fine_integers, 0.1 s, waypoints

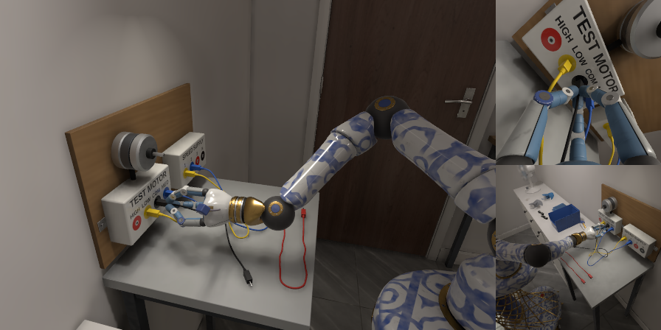R 691 130 113, 93 36 -9, 36 -80 49, 2, tips 0 -8 146, 7 5 147, -9 4 147. Camera 206 516 505, 52 -74 -43, -81 -58 2
69142,13001,11264,20350,9573,20562,157,0,-824,14600,671,504,14706,-896,379,14691

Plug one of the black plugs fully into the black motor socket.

69034,13077,11299,20310,9587,20626,579,0,-1624,14600,1271,804,14606,-1296,779,14591
